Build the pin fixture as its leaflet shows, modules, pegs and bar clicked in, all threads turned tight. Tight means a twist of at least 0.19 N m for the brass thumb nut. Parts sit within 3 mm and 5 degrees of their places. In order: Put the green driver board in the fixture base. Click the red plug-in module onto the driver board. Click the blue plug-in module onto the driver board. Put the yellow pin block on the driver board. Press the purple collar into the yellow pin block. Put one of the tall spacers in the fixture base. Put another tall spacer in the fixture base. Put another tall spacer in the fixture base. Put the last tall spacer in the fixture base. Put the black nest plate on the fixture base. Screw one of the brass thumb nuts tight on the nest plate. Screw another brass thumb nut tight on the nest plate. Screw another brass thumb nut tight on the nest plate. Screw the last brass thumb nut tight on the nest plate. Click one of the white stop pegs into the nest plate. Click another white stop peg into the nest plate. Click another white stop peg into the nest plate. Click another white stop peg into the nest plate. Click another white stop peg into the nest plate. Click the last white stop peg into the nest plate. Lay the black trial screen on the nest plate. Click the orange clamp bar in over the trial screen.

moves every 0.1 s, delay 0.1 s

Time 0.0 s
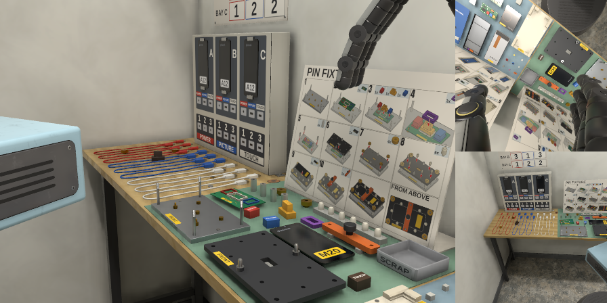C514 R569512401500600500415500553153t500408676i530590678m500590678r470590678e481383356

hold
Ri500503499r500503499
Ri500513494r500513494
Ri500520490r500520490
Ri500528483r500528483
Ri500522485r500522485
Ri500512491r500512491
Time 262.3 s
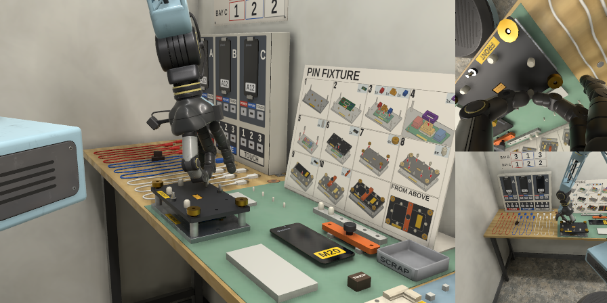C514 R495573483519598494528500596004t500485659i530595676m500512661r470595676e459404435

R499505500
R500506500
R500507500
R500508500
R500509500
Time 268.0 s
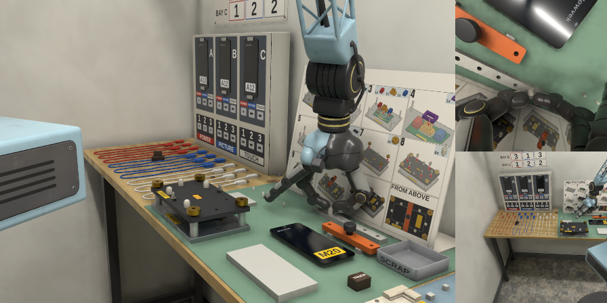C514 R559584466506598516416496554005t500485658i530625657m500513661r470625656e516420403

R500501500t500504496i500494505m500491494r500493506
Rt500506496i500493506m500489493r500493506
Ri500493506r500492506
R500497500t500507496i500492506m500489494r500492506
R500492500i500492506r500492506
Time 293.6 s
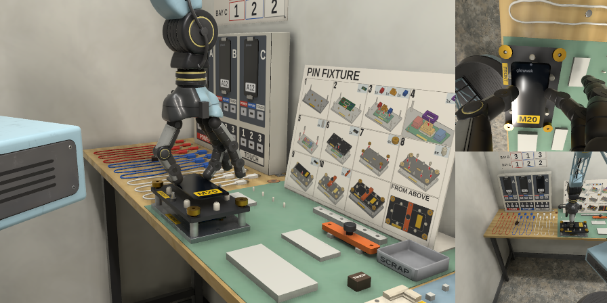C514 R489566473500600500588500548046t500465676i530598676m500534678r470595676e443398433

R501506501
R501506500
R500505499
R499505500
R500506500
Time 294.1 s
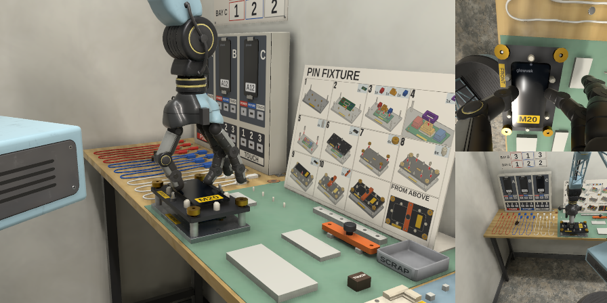C514 R489569473501600500588499548046t500465676i530598676m500534678r470595676e444400435

R500505500
R500504500
R500502500
hold
hold
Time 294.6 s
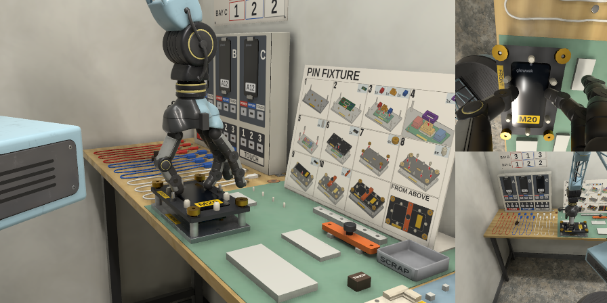C514 R489571473501600500588499548046t500465676i530598676m500534678r470595676e445401436

hold
Rt500508498i500502498m500487497r500502499
Rt500503499i500513492m500494498r500514493
Rt500497500i500521487m500501500r500517491
Rt500495500i500523484m500504500r500521487
Rt500494500m500505500r500516489
R500499500t500494500r500513490
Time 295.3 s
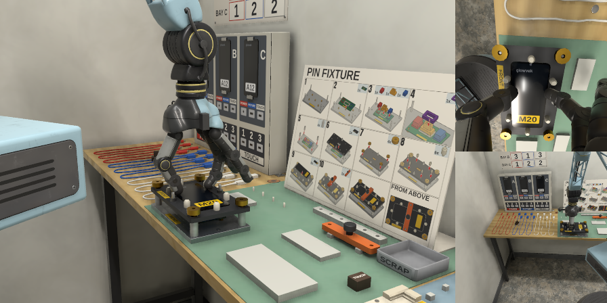C514 R489571473501600500588499548050t500463675i530619662m500536678r470615665e445401436

R500496500i500505496m500502500
R500493499t500499500
R500490499
R500489500i500504496
R500493500
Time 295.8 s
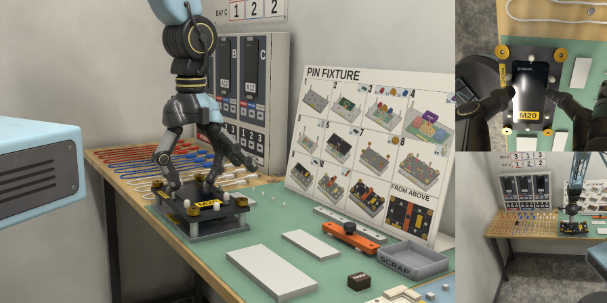C514 R489568473501600501588499548057t500459675i530622659m500538678r470624657e444399434

Ri500503497
Ri500505496
hold
R501499500t500501500i500502498m500499500
R506495497500497500500t500505500m500495500
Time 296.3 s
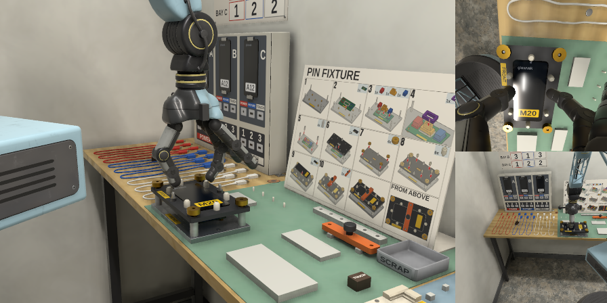C514 R489567473501600500588499548056t500459675i530625657m500538678r470624657e443398433

R512492493500494500500t500508500m500492500
R524493488501489500500t500511500m500489500
R535496483501484499500t500501500m500498500e525497489
R541498480500482499500t500504500i500497503m500494499r500498501
R540499480500482500500t500501500i500500499m500499500r500500499
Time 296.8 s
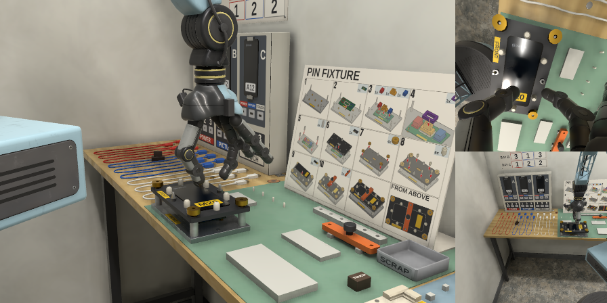C514 R501564467502600501577498564040t500467675i530625657m500530678r470624657e450396429

R539500481501481500500t500504500m500496500r500501499
R540500480501481499500t500504501i500501499
R540499480501482499500t500502500m500497500
R540499481500482499500t500505499i500501499m500491498r500494505
R540500481500482500500t500502500i500503497m500500501r500499500
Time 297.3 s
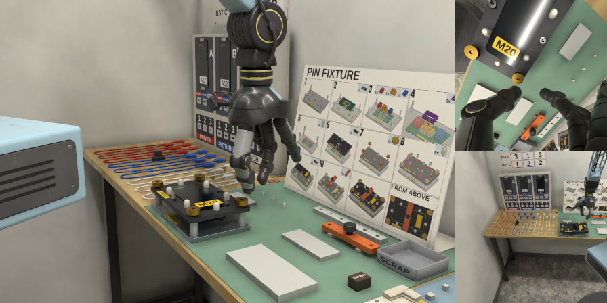C514 R522564456502600503549497587032t500470676i530622659m500525678r470625657e468396421

R540500481501482500500t500504499i500502498m500497499r500499501
R540500480501482500500t500500501i500505496m500504501r500503497
R540500480501482500500
R540501481501482499500
R541501481501482499500t500499500i500501499e527508482
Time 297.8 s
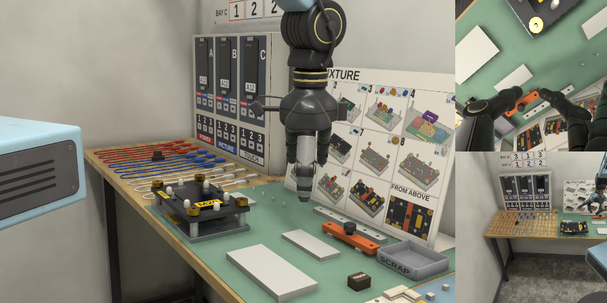C514 R544564445500600504517496599029t500472676i530624658m500525678r470624657e485399411

R540503480501482500500e528510483
R536507482501483500500
R523513488501489500500
R507517496
R500512501500500499500
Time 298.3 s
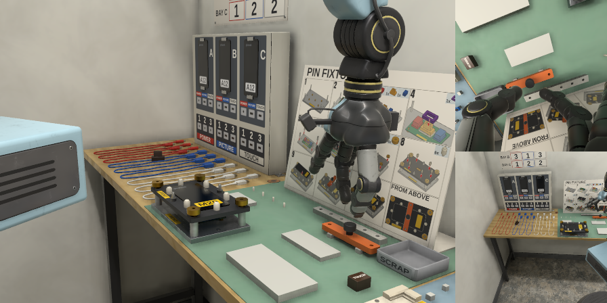C514 R561568437499600505489495599030t500472676i530625657m500525678r470624657e500405402

hold
hold
hold
R499507500
R500515499
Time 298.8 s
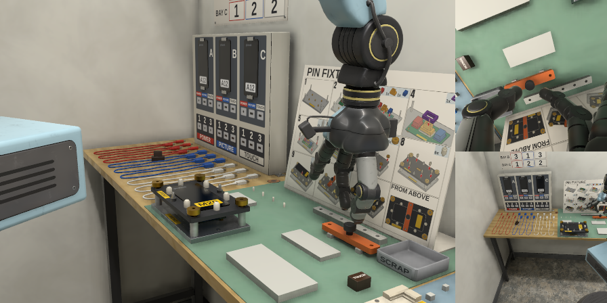C514 R561571437500600505489495599030t500472676i530625657m500525678r470624657e502406403

R500517499
R500514499
R499510499
R500506500
hold
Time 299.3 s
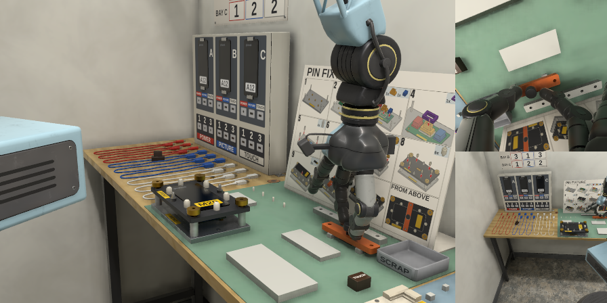C514 R560578437499600505489495599030t500472676i530625657m500525678r470624657e506411405

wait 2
Rt500504500m500497500
Rt500507500m500494500
Rt500510500m500490500
Rt500506498i500498502m500491497r500499501
Rt500501500i500500499m500500501r500501500
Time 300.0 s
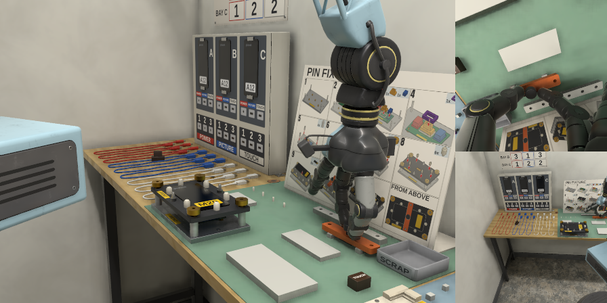C514 R561578437500600505489495599020t500477676i530625657m500520678r470624657e506411405

Rt500509497i500498502m500486495r500499501
R500500500t500520492i500496504m500471487r500494505
Rt500528487i500494505m500460477r500493506
R500497500i500491507r500492506
R500491500t500527487m500460478r500492506
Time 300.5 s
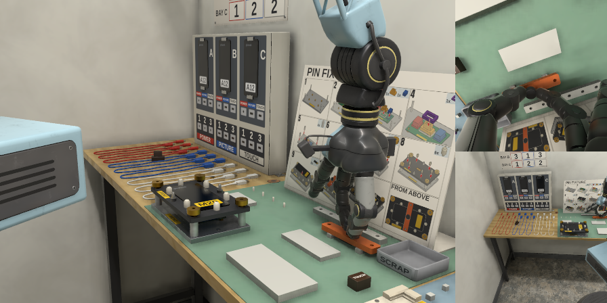C514 R561578437500600505489495599014t500480675i530620662m500517677r470620660e506411405

R496479502500494500500i500492506r500492506
R488463505500482500500i500493505r500492505
R477459509500474500500r500492505
R464468515500471500500i500498501r500492505
R455482520500471500500r500492505
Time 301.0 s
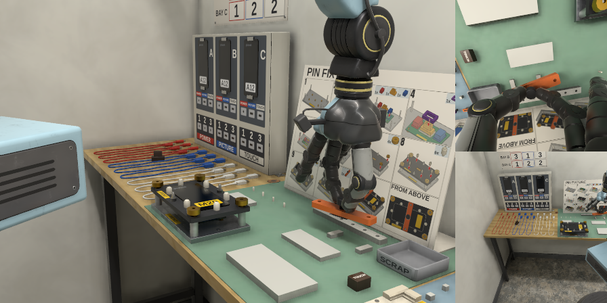C514 R555565439499600505467495594014t500480675i530608670m500517677r470608669e498402399

R450492522499471500500i500499500r500492505
R450497521499471501500i500496502r500492504
R450499522500471501500i500495503
R450499522500471501500i500494503e485494508
R449499522500471501500r500498501e484495510
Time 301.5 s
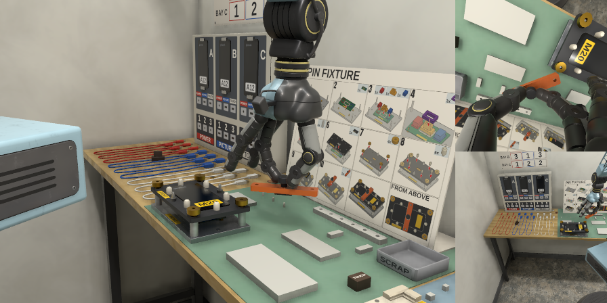C514 R530560450497600503423495563014t500480675i530604672m500517677r470597675e488395399

R449500522500471501500
R451500521500471500500i500496502
R450500521500471500500
R449500523500471501500
R459501518500477501500
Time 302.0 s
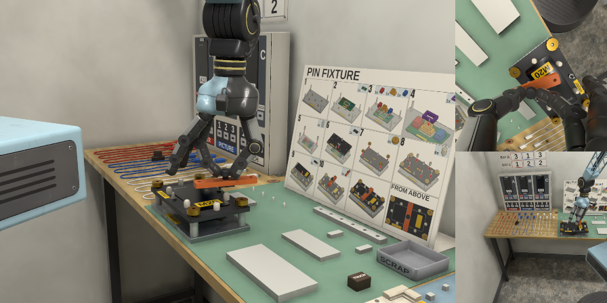C514 R503560462496600501401496513014t500480675i530598675m500517677r470595676e480393405

R477503510500487501500
R492503503501495501500
R498502501
R500500500500500500500
hold
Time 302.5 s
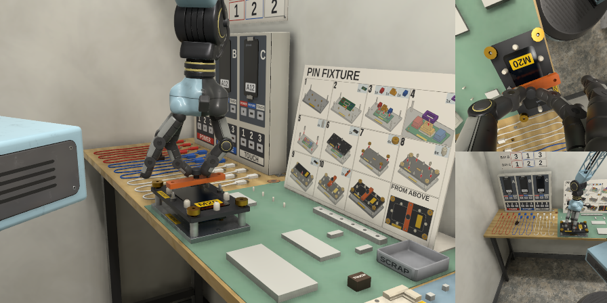C514 R491561467495600500401495490014t500480675i530597676m500517677r470595676e478394409

hold
R501502499501502501500
R502505499502503502500
R502506499
R501504499
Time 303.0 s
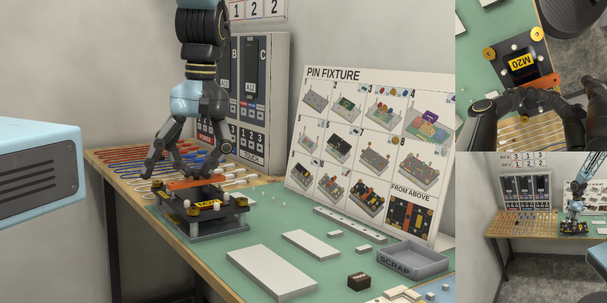C514 R491562467494600501401494492014t500480675i530597676m500517677r470595676e479395408

R499503500
R500503500
R500504500
R500504500
R500503500
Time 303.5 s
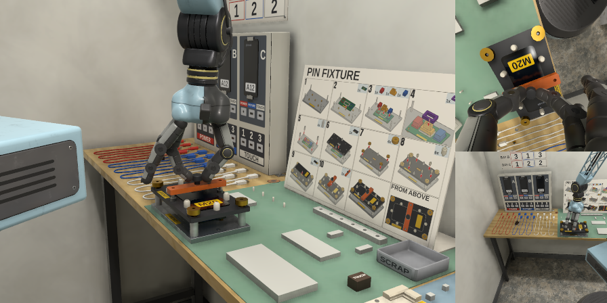C514 R491565467493600501401493492014t500480675i530597676m500517677r470595676e481396410

hold
hold
hold
R500502500
R500504500
R500506500
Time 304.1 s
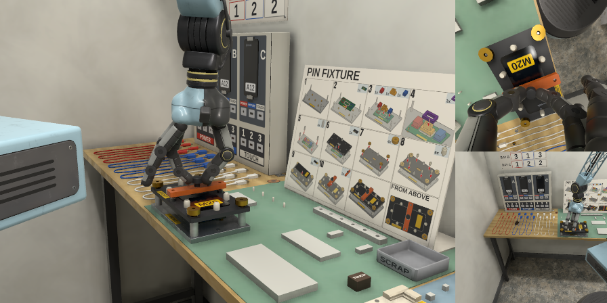C514 R491566467493600501401493492014t500480675i530597676m500517677r470595676e481397410

R500507500
R500508499
R500509499
hold
hold
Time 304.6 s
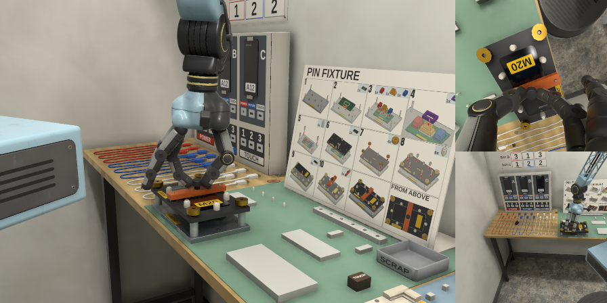C514 R491567467493600501401494492014t500481675i530597676m500518677r470595676e482397412

R500504500t500513495m500478491
R499501500t500499500m500499500
R499501500m500500501
Rm500501500
R500501500t500500499
Rm500500499
R500497500t500496500i500502499m500504499r500502499
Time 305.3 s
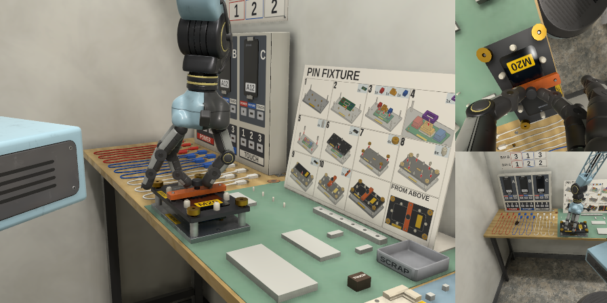C514 R491567467493600501401493492019t500478675i530597676m500520678r470595676e482397411

R500492500t500490501i500514492m500510500r500515492
R500488499t500485501i500520488m500513500r500517491
R500484499t500486501i500520487m500512501r500516490
R500477500t500487500i500513490m500511500r500515489
R500471500t500488500i500509493m500511500r500513490
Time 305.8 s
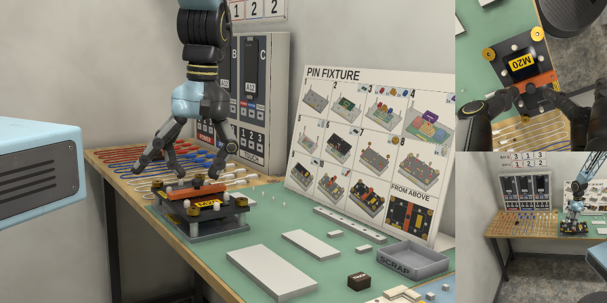C514 R491561467493600501401493492046t500465676i530617664m500534678r470612667e480395408

R500465500t500488500m500512500r500510492
R500462500t500490500i500504497m500510500
R500461500500500500500i500502498
R500463500r500503497
R500471500i500501499
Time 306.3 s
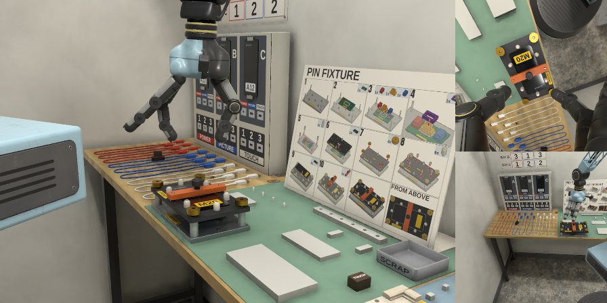C514 R491542467494600502400494492073t500451676i530623658m500547678r470622660e472386396

R500481500i500504496
R500491500i500504496
hold
hold
Ri500504496
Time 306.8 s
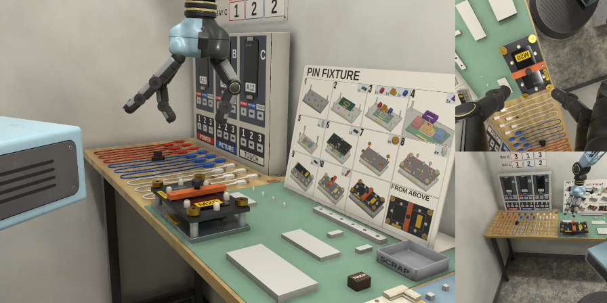C514 R491534467494600502400494492075t500450676i530622659m500548678r470622659e467382391

hold
hold
hold
hold
hold
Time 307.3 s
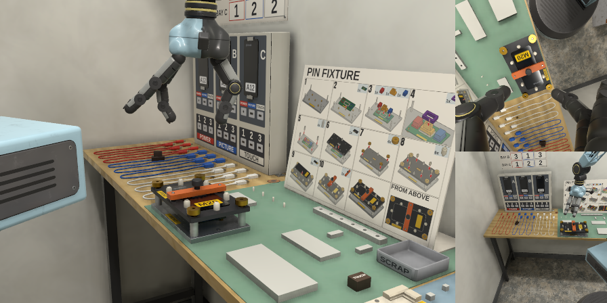C514 R491534467494600502401494492075t500450676i530622660m500548678r470622659e467382391

hold
hold
hold
hold
hold
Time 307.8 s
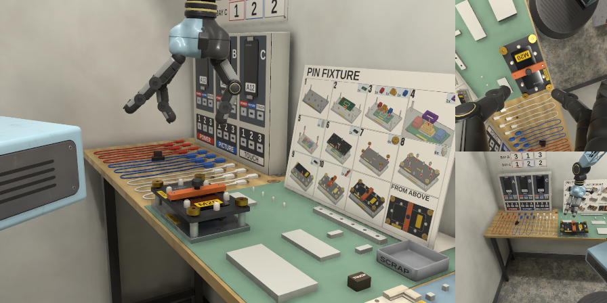C514 R491534467494600502401494492075t500450676i530622660m500548678r470622659e467382391

done
